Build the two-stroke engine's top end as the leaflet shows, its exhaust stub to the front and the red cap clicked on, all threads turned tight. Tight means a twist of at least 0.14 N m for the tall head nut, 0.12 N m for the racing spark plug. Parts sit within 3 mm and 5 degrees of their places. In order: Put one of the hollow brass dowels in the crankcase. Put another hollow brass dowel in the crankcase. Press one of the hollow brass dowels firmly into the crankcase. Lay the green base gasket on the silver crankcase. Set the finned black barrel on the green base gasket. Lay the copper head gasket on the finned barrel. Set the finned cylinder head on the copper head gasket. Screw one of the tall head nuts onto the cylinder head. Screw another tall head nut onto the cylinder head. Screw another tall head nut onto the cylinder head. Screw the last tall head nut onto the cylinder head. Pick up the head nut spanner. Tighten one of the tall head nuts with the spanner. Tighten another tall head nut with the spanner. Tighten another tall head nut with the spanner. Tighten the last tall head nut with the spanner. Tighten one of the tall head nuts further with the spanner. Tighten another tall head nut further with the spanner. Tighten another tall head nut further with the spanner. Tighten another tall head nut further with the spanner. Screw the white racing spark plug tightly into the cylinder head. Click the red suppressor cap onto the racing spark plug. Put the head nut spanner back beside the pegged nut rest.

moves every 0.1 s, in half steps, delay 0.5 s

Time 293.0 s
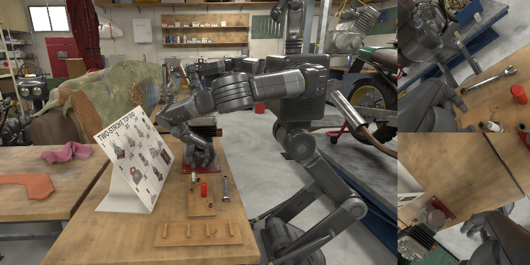C520 R495560582525500403498600500066t515506624i524587625m506588626r490540566l479539559e563522637 L499607453501600500401501484013t515473624i515434625m506457574r490460566l479461560e523529404

hold
L501506498500506500500
L501520498500520500500
L501530498500526500500
L503530499500520500500e492510519
L503520499e494504513
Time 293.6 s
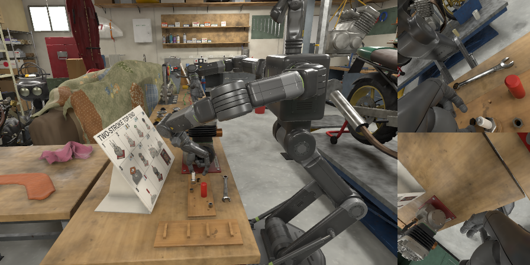C520 R495559582525500403498600500066t515506624i524587625m506588626r490540566l479539559e563522637 L499614453500600500401500484013t515473624i515434625m506457574r490460566l479461560e522534405

hold
hold
hold
hold
Lt500498500i500502500
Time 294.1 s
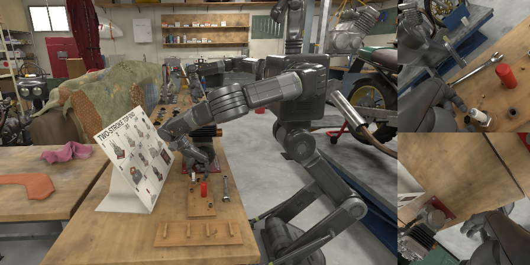C520 R495559582525500403498600500066t515506624i524587625m506588626r490540566l479539559e562522637 L499619454500600500400500497013t515473624i515434625m506457574r490460566l479461560e521536409

Lt500496500i500504500
hold
Lt499496500i500505500
Li501505500
Lt500497500i501506500
Lt500497501i501506500
Lt500497500i500507499
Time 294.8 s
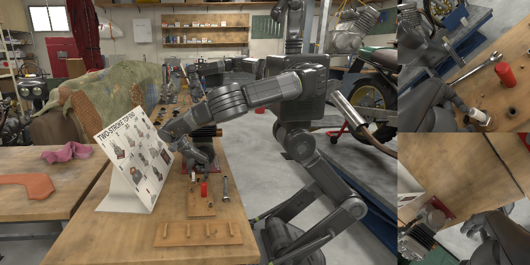C520 R495559582525500403498600500066t515506624i524587625m506588626r490540566l479539559e562522637 L499620454501600500400501497011t515471624i515435625m506457574r490460566l479461560e520536409

hold
Lt501495498i501506498r500500499
Lt501491497i501510497m500500497r500500497l500500497
Lt501489496i502511496l501500497
Lm500500497r500500497
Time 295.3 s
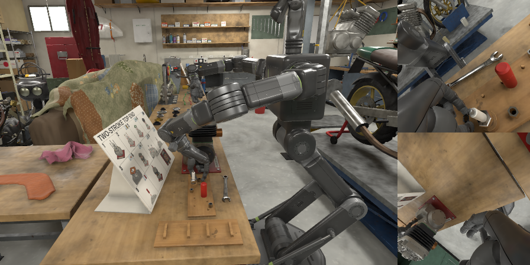C520 R495560582525500403498600500066t515506624i524587625m506588626r490540566l479539559e562522637 L499620454501600500400501497004t515466624i516440626m506457574r490460566l479461560e520536409

Lt501490497i502512496m500500497r500500497l501499498
Lm500500497r500500497l500500498
Lm500500497r500500497l500500498
Li502511496m500500497r500500497l500500498
hold
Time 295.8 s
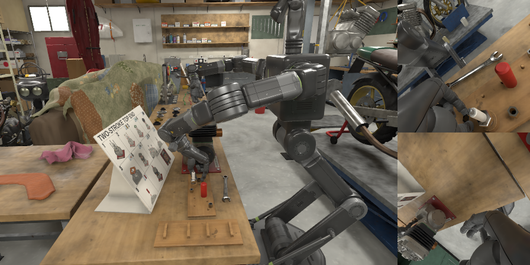C520 R495559582525500403498600500066t515506624i524587625m506588626r490540566l479539559e562522637 L499620454501600500400501497001t515465624i516442626m506456572r490460564l479461557e520536409

L501496498m500500497r500499498l500499498
L502486497
L502476497m500500497r499499498l500499498
L501468498
L501452498
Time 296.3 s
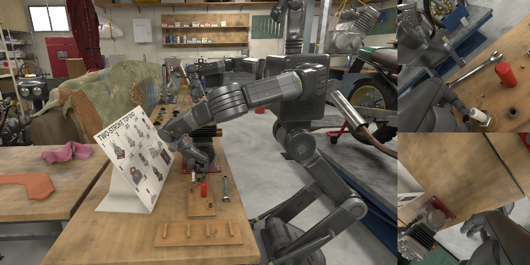C520 R495559582525500403498600500066t515506624i524587625m506588626r490540566l479539559e562522637 L499620454501600500400501497001t515465624i516442626m506456567r490460559l479460554e520536409

L501430498t502490497i501510497m500499499r500498499l500499499
L502406501499488502500e510450478
L502390504500466500500e520444468
L502394508500436500500e531452455
L499414512502408501500e544466443
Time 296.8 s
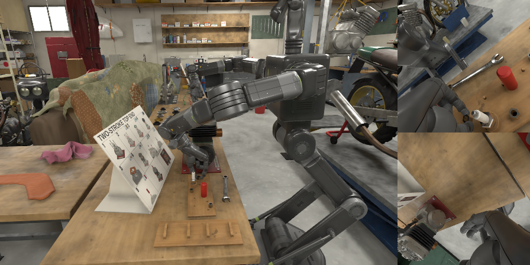C520 R495559582525500403498600500066t515506624i524587625m506588626r490540566l479539559e563522637 L499616454500600500400500497002t515466624i516443626m506456563r490459557l478459551e521534408

L500438514500390500500e553476437
L499446516501382498500e564476432
L500448517503382499500e572480430
L500450517502384501500e573478436
L500450517502386501500e573472446
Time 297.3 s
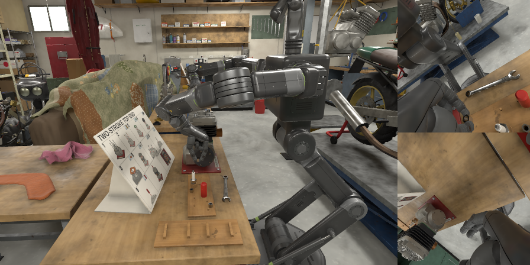C520 R495559582525500403498600500066t515506624i524587625m506588626r490540566l479539559e563522637 L498595455500600500403499477002t515466624i516442626m506455562r490457556l478458551e524524402

L500452517502388501500e570468454
L500454517502394501500e559464467
L501458516503404499500e547454481
L500460514503414499500
L501464513501418498500
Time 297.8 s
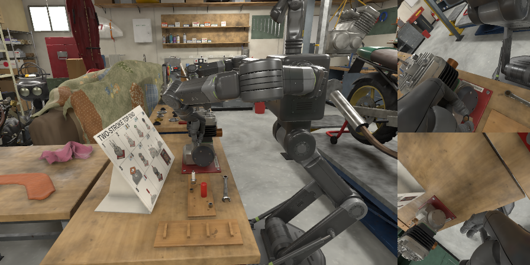C520 R495560582525500403498600500066t515506624i524587625m506588626r490540566l479539559e562522637 L498582459500600499459499409002t515466624i516442626m506455562r490457556l478458551e539518386

L501466513500420500500e511470502
L499466512500420500500e497488505
L499464512500418500500e481492514
L497460512500410500500e465472530
L497458515500402500500e452448549
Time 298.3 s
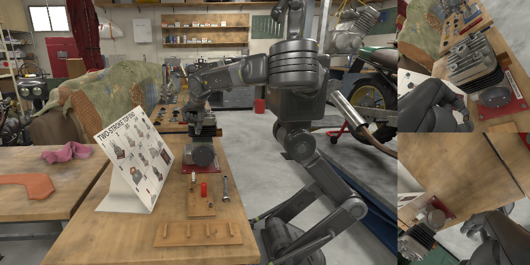C520 R496559582525500403498600500066t515506624i524587625m506588626r490540566l479539559e562522637 L498572462500600500539500408002t515466624i516442626m506455562r490457556l478458551e552508379

L498454518502394501500e442424577
L499452519500388500500e436414597
L499458523500384500500e431414622
L497468529500384500500e431428637
L496484541500382500500e432444652
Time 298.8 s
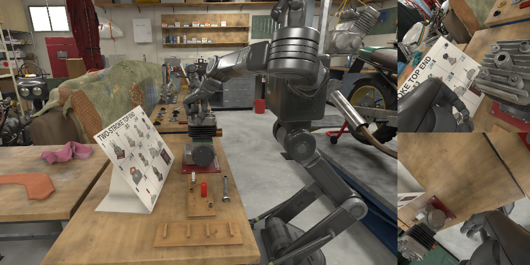C520 R496559582525500403498600500066t515506624i524587625m506588626r490540566l479539559e562522637 L498564465500600499588500452002t515466624i516442626m506455562r490457556l478458551e550503382

L495496550498382499500e436466657
L495508560499382497500e449474664
L496514563500386500500e463484654
L496516555500400500500e473500624
L498514542500422500500
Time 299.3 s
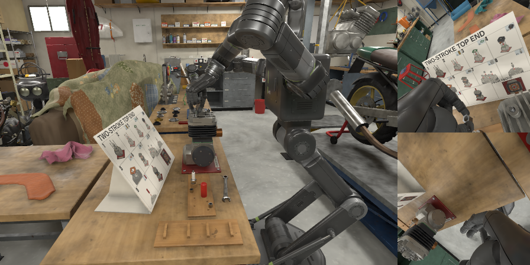C520 R495559582525500403498600500066t515506624i524587625m506588626r490540566l479539559e562522637 L497554471499600501592500539002t515466624i516442626m506455562r490457556l478458551e536485405

L499508523500454500500
hold
hold
hold
hold
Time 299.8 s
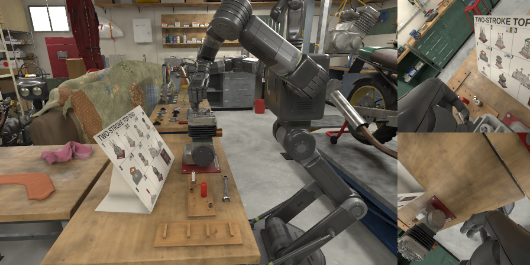C520 R495560582525500403498600500066t515506624i524587625m506588626r490540566l479539559e562522637 L495556485500600500524500597002t515466624i516442626m506455562r490457556l478458551e525480440

L501508498502502501500
L501520498
L501524498
L501518498
L501508498
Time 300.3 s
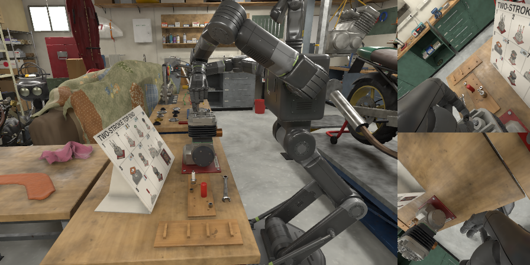C520 R495559582525500403498600500066t515506624i524587625m506588626r490540566l479539559e562522637 L495557488500600499504501600002t515466624i516442626m506455562r490457556l478458551e523482446

L504502498502500501500
L504500498
hold
hold
L501500498500546500500t501486495i502513495
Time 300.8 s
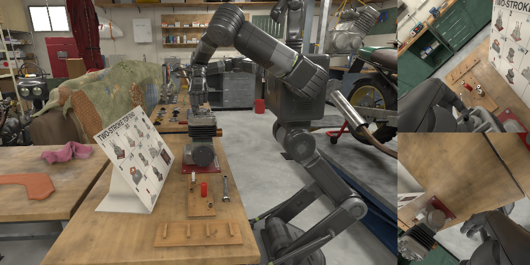C520 R495560582525500403498600500066t515506624i524587625m506588626r490540566l479539559e562522637 L495561488500600500505500600002t515466624i516442626m506455562r490457556l478458551e522484446

L501500498500592500500t501485495i503514495e513482463
L502498497500622500500
L502498497500626500500i502515495
L502500497500626500500e524496408
L502500497500626500500
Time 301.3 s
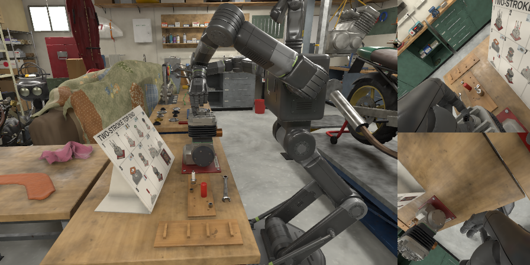C520 R495559582525500403498600500066t515506624i524587625m506588626r490540566l479539559e562522637 L495561488499600501505499600002t515466624i516442626m506455562r490457556l478458551e522484446

L504500498501626503500
L504500498502624501500e536536377
L503500495502622501500
L503500495500618500500e542536403
L502500497501604503500e536528430
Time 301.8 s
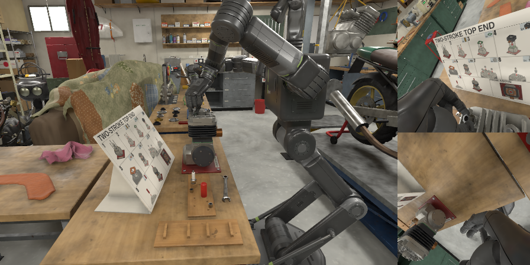C520 R495560582525500403498600500066t515506624i524587625m506588626r490540566l479539559e562522637 L495561488500600501580499560002t515465624i516442626m506455562r490457556l478458551e526481431

L502500497500592500500
L502500497500582500500
L501498496501580498500e497558466
L501498496503580499500e485588465
L501500496503580499500e474602477
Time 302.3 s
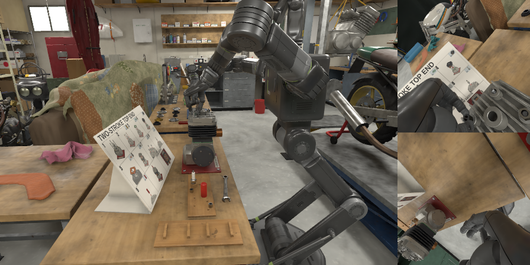C520 R495559582525500403498600500066t515506624i524587625m506588626r490540566l479539559e562522637 L495562488500600500593500464001t516464624i516442626m506455562r490457556l478458551e534489405

L501500498500588500500e462614496
L501500498499600502500e453602523
L501500496500612500500
L502500497500620500500
L501500498499626502500
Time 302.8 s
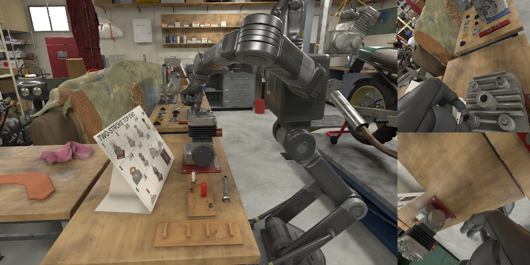C520 R495559582525500403498600500066t515506624i524587625m506588626r490540566l479539559e562522637 L495561488500600500548500412001t515464624i516442626m506455562r490457556l478458551e536499395

L501498498499628502500e441512597
L502498497499626502500e446492604
L502498497499626502500
L501498498499628502500e465472604
L501498498499626502500e478446596
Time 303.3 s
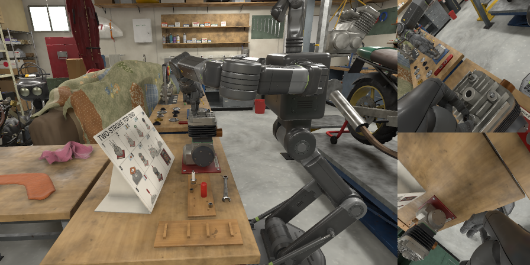C520 R495559582525500403498600500066t515506624i524587625m506588626r490540566l479539559e562521637 L495562488500600501469501405001t515464624i516442626m506455562r490457556l478458551e525520401

L501498498498626503500t500487496i503516494e492414594
L502498497498626503500e502408582
L502498497498610503500e506430562
L502498497499568502500
hold
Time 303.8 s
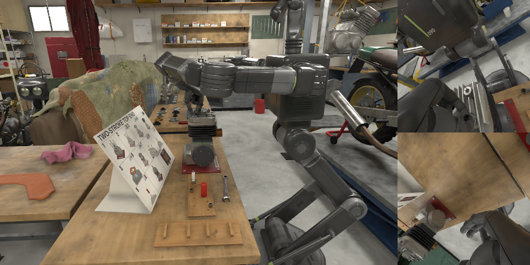C520 R495560582525500403498600500066t515506624i524587625m506588626r490540566l479539559e563522637 L495562488500600501402500478001t516465624i516442626m506455562r490457556l478458551e514520424

Lt499485495i502515494
hold
Lt500487496i502512495
Lt500495499i501505499
Lt501500500i501500500
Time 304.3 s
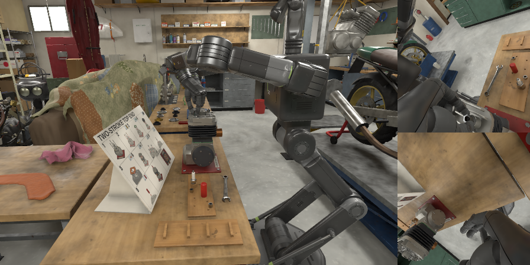C520 R495559582525500403498600500066t515506624i524587625m506588626r490540566l479539559e563522637 L495561488501600501422500563002t516465624i516443626m506455562r490457556l478458551e513505440

Lt500501500i500499500
Lt500502500i500499500
Lt500502500i499498500
Lt500504500i499495500m500500501
Lt500503500m500500502r500501502l500501501
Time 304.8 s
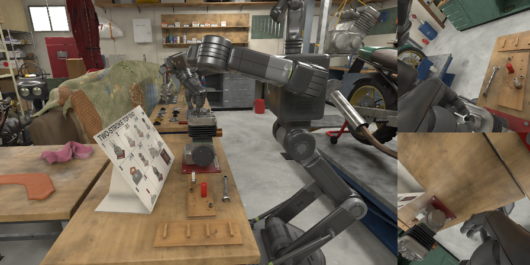C520 R495560582525500403498600500066t515506624i524587625m506588626r490540566l479539559e563522637 L495562488500600501423500564002t515466624i516442626m506455562r490457556l478458551e513504440

Lt500501500m500501507r500502506l501502505
Lm500501505r500501505l500502504
Lm500501507r500501503l501501506
Li500501499m500500505r500502503
L501498498500498500500m500500505r500502503l501501504
L501498498500464500500r500501503l500500502
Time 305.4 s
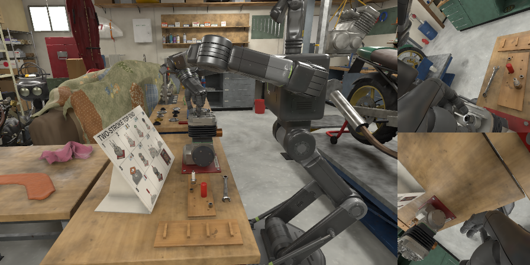C520 R495560582525500403498600500066t515506624i524587625m506588626r490540566l479539559e563522637 L495562488500600501423499564010t515471625i516436626m506455564r490458557l478459551e513504440

L501500498500418500500l500500501e503506471
L502500497500386500500r500499501
L502498497500374500500r500499501e513502431
L502498497503374499500r500499501e522498415
L502496497503374499500
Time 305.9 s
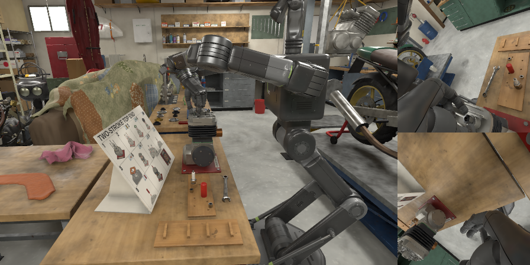C520 R495559582525500403498600500066t515506624i524587625m506588626r490540566l479539559e563522637 L495561488500600501422500563009t515470625i516436625m507457573r490461564l479461559e513504440

L504496498503374499500
L504496498503374499500
L504498498503374499500
L501498498502374501500e563470415
L503498499502376501500
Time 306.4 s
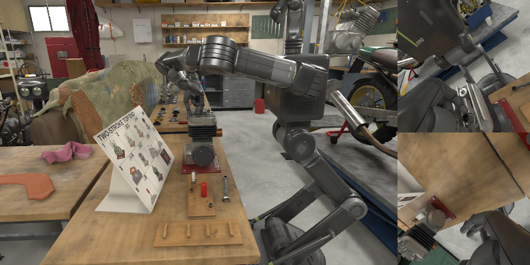C520 R495560582525500403498600500066t515506624i524587625m506588626r490540566l479539559e562522637 L495562488499600500403499476009t515470625i516436625m507457574r490460566l479461559e515505428

L503496499502382501500e564428459
L504496498503392499500
L503496499502402501500e556382528
L503498502502410501500e556354577
L503498499502424501500e554358602
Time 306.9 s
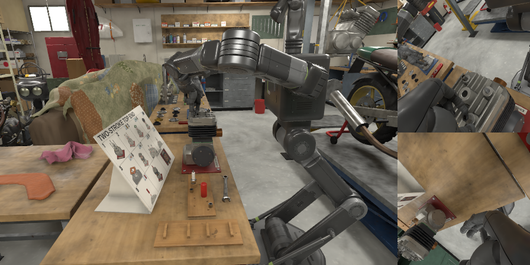C520 R495559582525500403498600500066t515506624i524587625m506588626r490540566l479539559e563522637 L495562488500600500471499404009t515470625i516436625m507457574r490460566l479461559e526503405

L502496497503440499500e540402583
L502498497501452498500e523450552
L501498496501456498500e511472534
L501498496500458500500e503486521
L499496497500456500500e494500505
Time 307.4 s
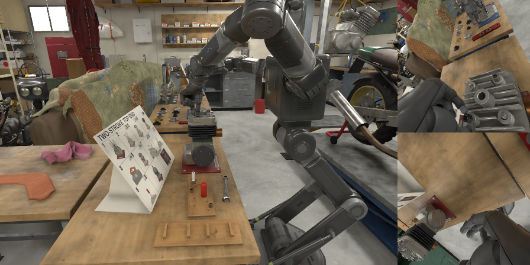C520 R495560582525500403498600500066t515506624i524587625m506588626r490540566l479539559e562522637 L495562488499600500551500414009t515470625i516436625m507457574r490460566l479461559e540480406

L502498501500436500500e476524493
L500500500500410500500e452542499
L500498500502386501500e436546522
L498496499502378501500
L501498498501374498500
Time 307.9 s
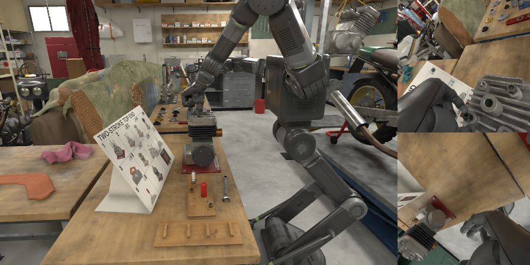C520 R495559582525500403498600500066t515506624i524587625m506588626r490540566l479539559e562522637 L495562488500600500579500439009t515470625i516436625m507457574r490460566l479461559e546466418

L501498498500372500500e460500611
L503500499500372500500e442540584
L504500498501372498500t500499500e432568560
L503502495501374496500t500497499i500501500
L501500496499374497500t500492498i500506498m500500498r500500499l500500499
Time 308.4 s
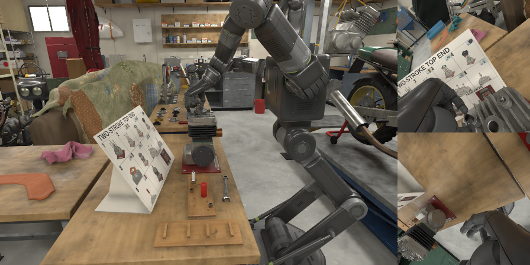C520 R495559582525500403498600500066t515506624i524587625m506588626r490540566l479539559e562522637 L495561488499600501599500515009t515470625i516436625m507457574r490460566l479461559e536473422

L503500499498402499500t500495500i500504500m499500500r500500501l501500500
L506500499500448500500t500502501m500500501r500500501
Lt500502500i499497501l500500501
Lt500496499i500503499m500500499r500500499l500500499
L501500496500528500500t501487497i502510497m500500497r500500497l500500497
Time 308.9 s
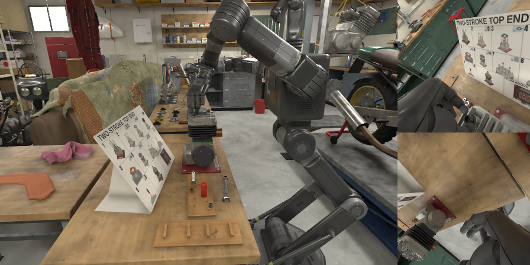C520 R495559582525500403498600500066t515506624i524587625m506588626r490540566l479539559e562522637 L495561488500600501538499593007t515469624i516437625m507457574r490460566l479461559e524480440

L499500497500572500500t501484495i502513495
L499498497499610502500i502511496m500500497r500500497l501500497
L502498497501626503500m500500497r500500497e523482428
L502498497499628502500t502487496m500500497r500500497l501499498
L502498497500626500500m500500497r500500497l500500498e527500400
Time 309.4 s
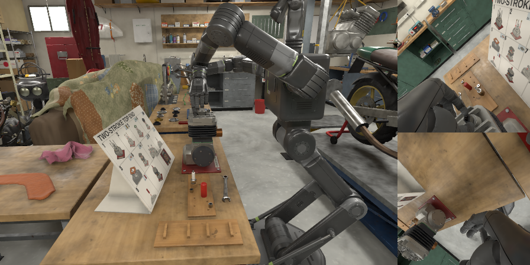C520 R495559582525500403498600500066t515506624i524587625m506588626r490540566l479539559e562522637 L495562488500600501506499600003t515467624i516441625m506457574r490460566l479461559e522484446

L501498498500624500500m500500497r500500497l500500498
L501498498500626500500e535528378
L502498497502624501500m500500497r500499498l500499498
L502498497502620501500e542542393
L504498498502610501500e540530421
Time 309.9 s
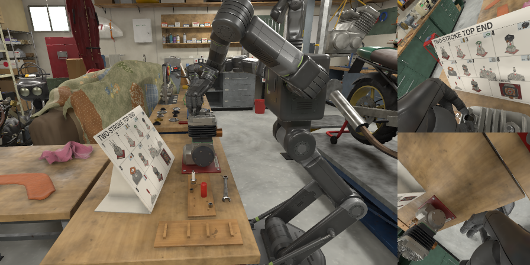C520 R496559582525500403498600500066t515506624i524587625m506588626r490540566l479539559e562522637 L495562488500600500582500558001t515465624i516442624m506456569r490460561l479460555e525481433

L503498499500596500500i502513496m500499498r499499499l500499499
L503498499501584498500
L501498498503580499500
L501498498503580499500t501489496i502514495r500499499e490570469
L503498499502580501500e478598473
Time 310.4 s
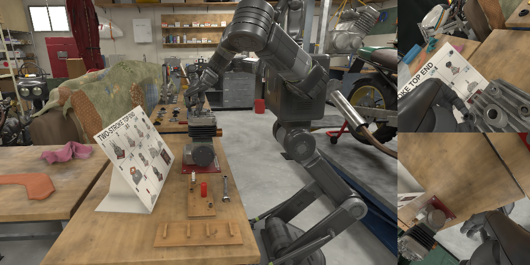C520 R495559582525500403498600500066t515506624i524587625m506588626r490540566l479539559e562522637 L495562488500600500593500462000t516464624i516441625m507456565r491459558l479459552e533488406

L504498498502580501500e470610484
Re500496500 L504498498499592502500e459612506
L504498498499606502500
L504498498499618502500
L504498498500624500500
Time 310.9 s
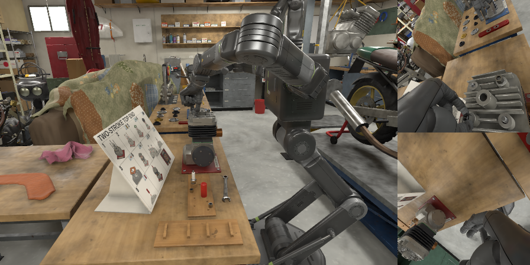C520 R495559582525500403498600500066t515506624i524587625m506588626r490540566l479539559e562522637 L495562488500600500547500412001t515464624i516441625m507455563r490458556l478458551e537497396

L504498498500626500500e441518590
Re500504500 L505498496500628500500e444502600
L505498496499626502500e450490604
L505498496499626502500e459490603
L502496497499626502500e471464599
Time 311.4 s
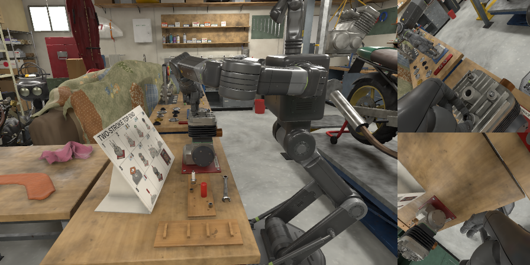C520 R495560582525500403498600500066t515506624i524587625m506588626r490540566l479539559e563522637 L495562488499600500469500405001t514464624i516441625m507455563r490458556l478458551e527519399

L503498495499628502500t503486496i502511496r500499499e482428597
L503496495498628503500e496406591
L503496495498624503500e504418575
L502498494499588502500
L501498496500544500500
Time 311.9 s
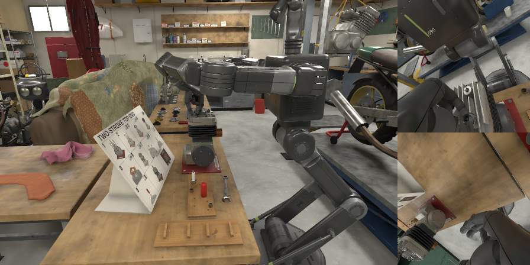C520 R495560582525500403498600500066t515506624i524587625m506588626r490540566l479539559e563522637 L495562488500600502402500478002t514465624i516442625m507455563r490458556l478458551e514520421

L502498494500512500500
hold
hold
Lt501491497i501506498
Lt500498500i500501500
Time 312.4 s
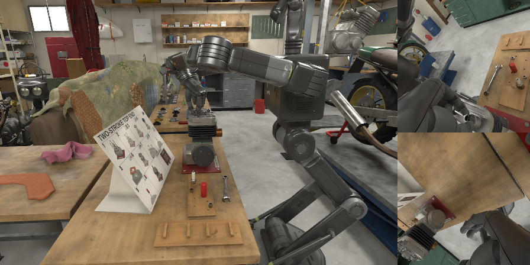C520 R495560583525500403498600499066t515506624i524587625m506588626r490540566l479539559e563522637 L495562488500600501422499563002t516465624i516442625m507455563r490457556l478458551e513505439

Lt500501500i500499500
Lt500501500i500498500
L501498498t501501500i500498500
Lt501501499i500497500
Lt501501499i500499500
hold
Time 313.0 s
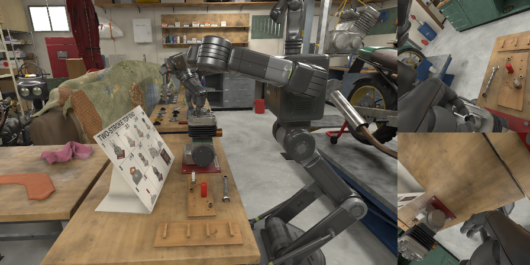C520 R495559582525500403498600500066t515506624i524587625m506588626r490540566l479539559e563522637 L495562488500600501424500565004t515467625i516442625m507455563r490457556l478458551e513505440

Lt500502500i500499500m500501504r500501504l500500502
Li499498500l500501503
L502498497500482500500t499501500m500502505r500502507l501502506
L502498497500440500500i499498500m500500506e501500484
L502498497500400500500r500500503l500500503
L501498496500380500500m500499504r500500502l500500502e511504437
